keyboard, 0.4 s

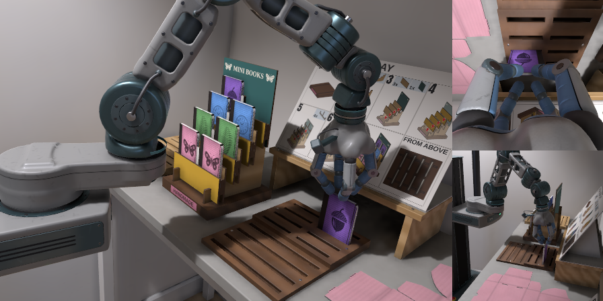R 277 352 740, 13 99 11, 7 -12 99, 26, tips 0 -23 157, 22 0 157, 0 22 157, -23 0 157. Base. Camera 492, 3 36 93, 100 -8 0

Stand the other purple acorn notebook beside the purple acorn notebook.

> d1 f26 s1 x1
